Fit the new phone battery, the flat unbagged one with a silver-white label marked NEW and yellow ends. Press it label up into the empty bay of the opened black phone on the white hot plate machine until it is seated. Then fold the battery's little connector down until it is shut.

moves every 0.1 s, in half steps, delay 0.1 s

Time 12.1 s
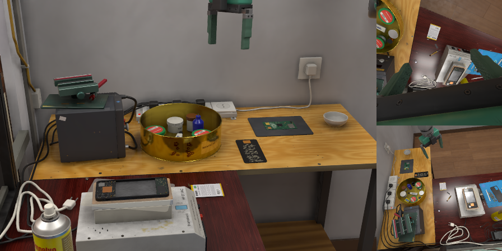C525 R527594557498599483562488422110e606545530

hold
B505500500
B517500500
B533500500
B548500500
B556501500
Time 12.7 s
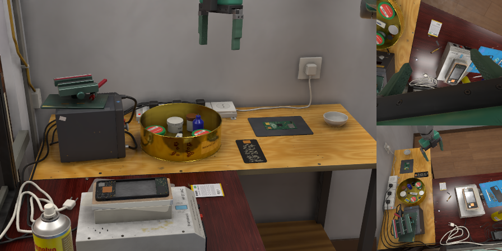C525 R519594556498599483562488422110e600545529

B557501500
B551500501
B539500501
B524500500
hold
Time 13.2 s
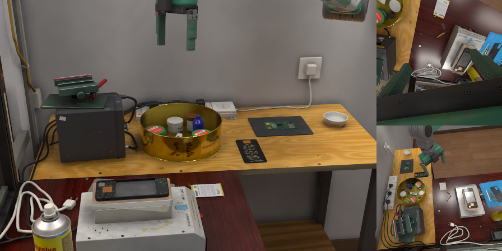C525 R493593554498599483562488422110e574545526

hold
hold
hold
hold
hold
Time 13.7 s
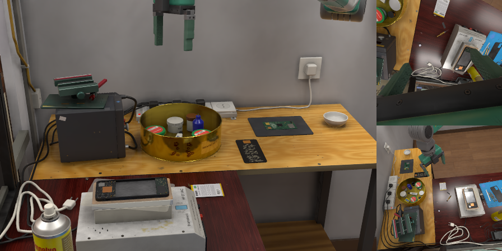C525 R493594554498599483562488422110e572545526

hold
R501504502502500499500
R501514510508500500500e503504497
R502528520517502501500e508506493
R504542534526502502500e515510489
R509554548534500502500e520516485
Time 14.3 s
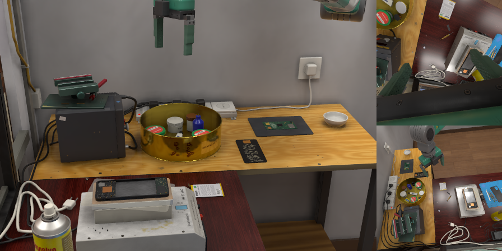C525 R493597557497600491561494421110e572545526

R511562562545496503500e524522482
R513564574556492503500e529526478
R514560584564486505500e536530476
R511550589571478505500e542534474
R506540586576466508500e547536475
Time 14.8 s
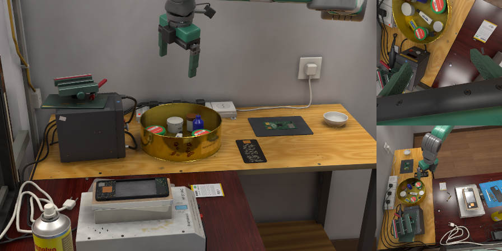C525 R496612574493594533566529430110e578550521

R496526575578454507500e554542472
R484516557579442505500e559546473
R472510532578430503500e560546477
R463514497573420498500e561544481
R463526461564412490500e567546481
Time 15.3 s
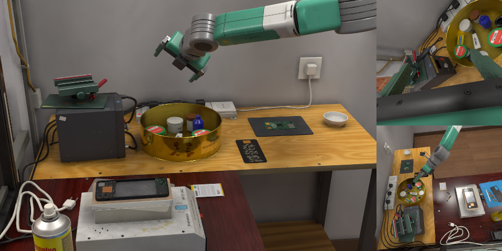C525 R492618588462556574581558497110e591560516

R470546430556404485500e569546485
R485570406547402477500
R509600390538402467500
R536616388529406459500
R564630396524414455500e554534500
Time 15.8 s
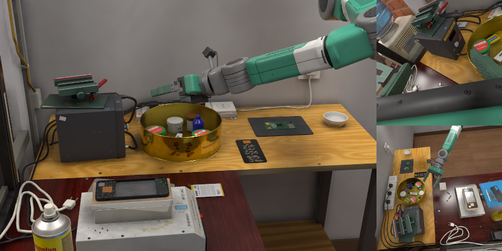C525 R489634568420542543557529577110e606571512

R589636409518422450500e557538501
R609634428515432447500e550540505
R616618449509442449500e543522503
R613604467508452451500e533522504
R603582482505464456500e522514504
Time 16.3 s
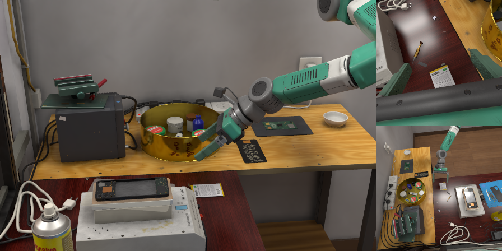C525 R513665550429571503508503600110e620580513

R587562491506474465500e516508503
R566542496502482474500e511506503
R537522499502490485500e505506503
R515510500e500500500
Re497496499
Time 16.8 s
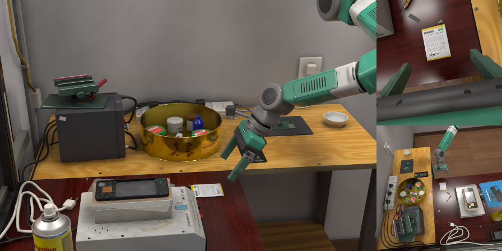C525 R529677549447585495490500600110e625583514

hold
hold
R480512496500500500491
R458526492499500503480
R441536491500500506500
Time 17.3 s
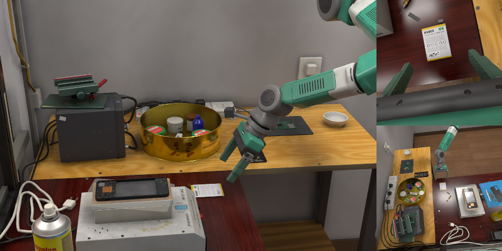C525 R527678548447585495490500600093e624583514

R443540491500500506494
R451542490500500506500
R458540492
R474536496
R487528498
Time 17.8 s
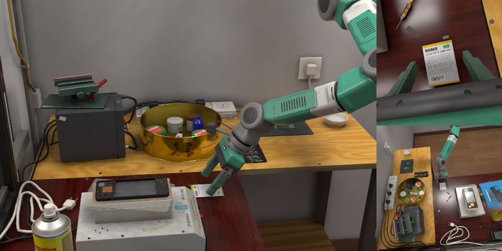C525 R514688546444582495491500600084e615594515

R497518499
hold
hold
hold
R501500502500500500473
hold
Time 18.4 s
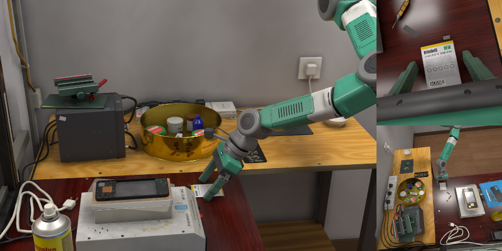C525 R513691545444582495490500600084e613598516

hold
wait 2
R500500500500500500492
R499486498
R499464498
R497436497e498444486
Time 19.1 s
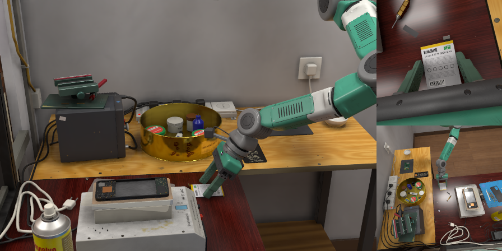C525 R514691546444582495490500600062e613597516

R497414497e493426485
R495398497e495408485
R497392497499500498500
R494392494
R486394488
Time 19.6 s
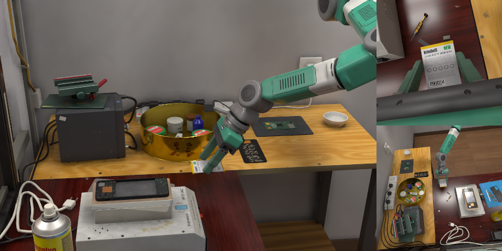C525 R513669545444583494490500600062e613579513

R474400477502500499500
R458412461501498497500e471394513
R443432445e457408516
R431460434e446440515
R430480430
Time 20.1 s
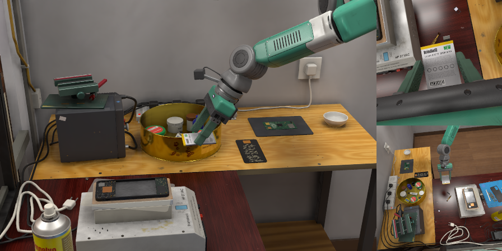C525 R506647537446584494489500599062e608554515

R433494435e457508503
R445498446499498498500e472524498
R456500455
R471500469
R484500484
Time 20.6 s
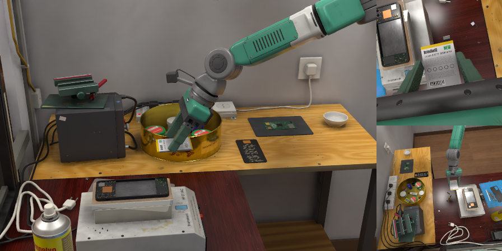C525 R490644523446584494489500599062e597553516

hold
hold
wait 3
R502500499
hold
hold
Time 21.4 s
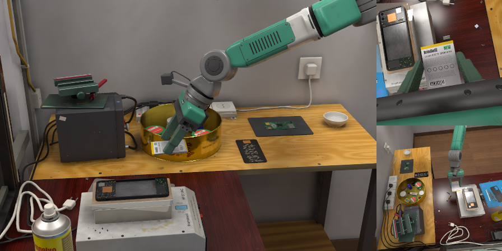C525 R488644520446584494488500599062e596554516

hold
R491502484
R479504467
R468508451501500502500
R461510443e477530499
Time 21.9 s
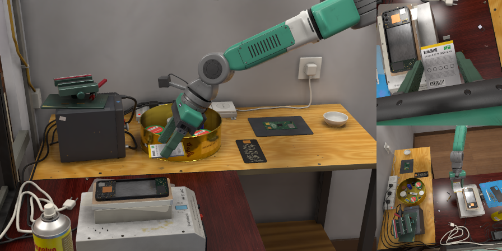C525 R486645516446584494489500599062e595556515

R459510437499500503500e475536500
R459508435e471540501
R462510439499500503500e473542502
R462510441
R464510444499500503500
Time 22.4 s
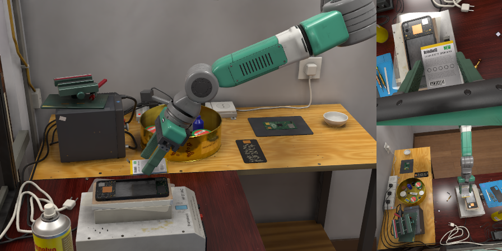C525 R476648501445583494489500599062e589565515

R470514453
R479518467499498503500
R487524479
R493522492
R497518497
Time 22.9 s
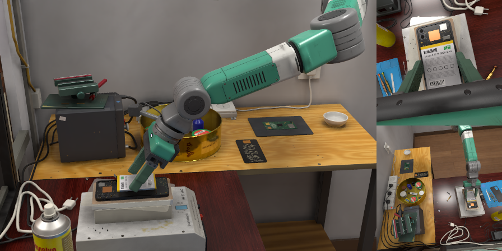C525 R471653492444583494489500599062e583575517

hold
hold
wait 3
R502500499
R502500499500500500510
R502500499500500500506
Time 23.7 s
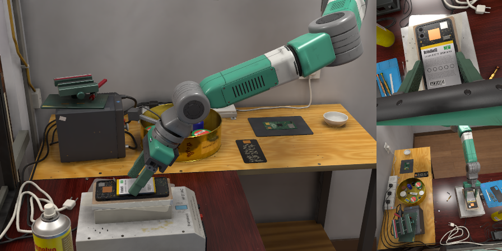C525 R470654492444583493488500599062e582577517

hold
hold
hold
R500494500
R500490500500500500460
R500492500500500500460
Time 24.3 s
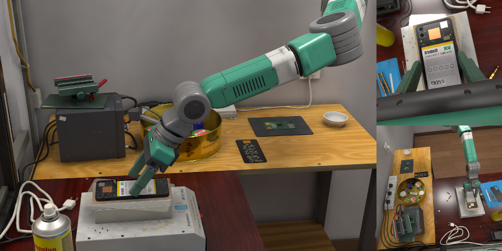C525 R471654492444583493488500599068e583577517

R499498503500500500460
R499500503500500500472
hold
hold
hold
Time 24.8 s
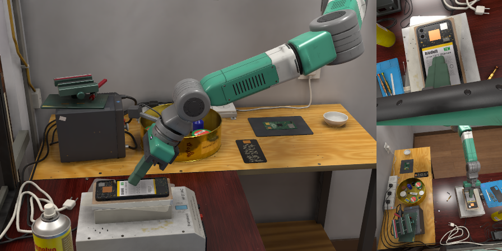C525 R471653492444583493488500599000e583576517

R500506500
R500512500e496502501
R500514500e494500502
R500510500e496502501
R502508499
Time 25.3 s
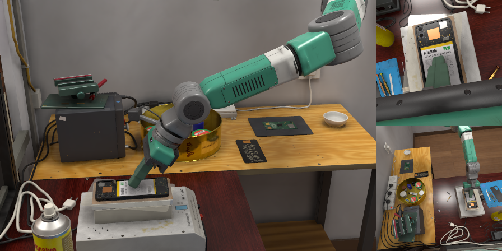C525 R470655492444583493489500599000e582576517

R502512499
hold
hold
R492496502500500500500
R481482506501500502500
R461480515500500506500
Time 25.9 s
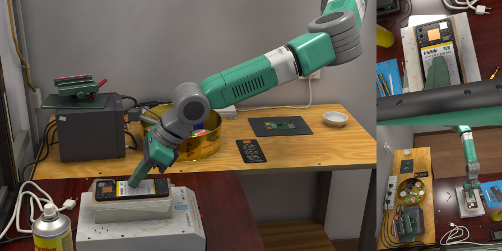C525 R470654492444582493489500599000e582577517

R449488518499500509500
R451502517498502507500
R459508511498500507500
R475510506e476508510
R487510504
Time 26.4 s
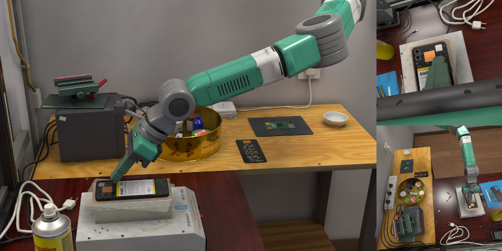C525 R459653495439579493489500599000e575579520

R496508499500500500500
R499510498
R502510499
R502512499
hold
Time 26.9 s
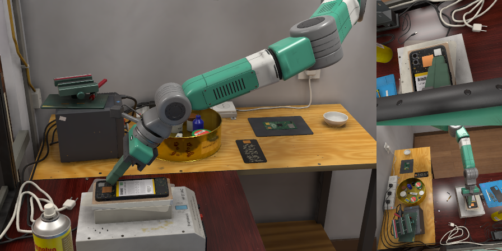C525 R458654496438579493489500599000e573580521

hold
R509490501499500498510
R518468503499500498536
R532446502499500498500
R545438503501500496538
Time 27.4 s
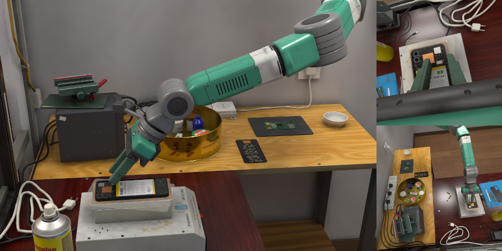C525 R460651496439579493489500599036e575578520

R554440504e551436482
R557444507501500496537
R552448507501500496500
R548452506503500495520
R539460504
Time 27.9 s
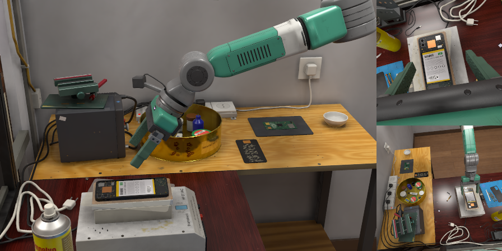C525 R473636498441581493488501599104e587564516

R530470503501502497500
R518482503501502497500
hold
hold
hold
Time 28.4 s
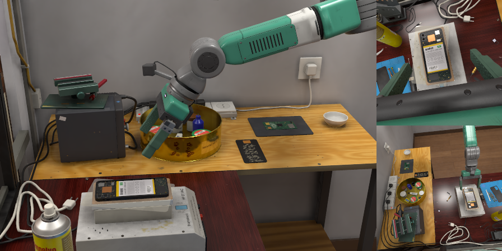C525 R478631498443582494489500599110e594559515

hold
hold
hold
hold
hold
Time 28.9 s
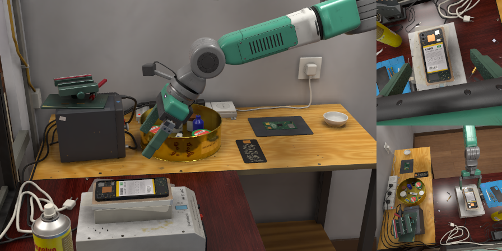C525 R478631498443582494489500599110e594559515

hold
hold
hold
hold
hold
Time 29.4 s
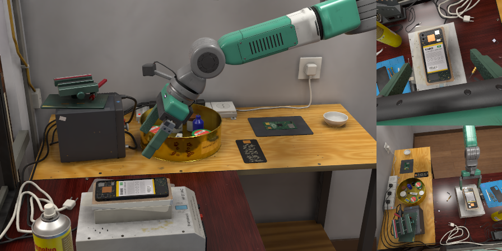C525 R478631498443582494489500599110e594559515

done
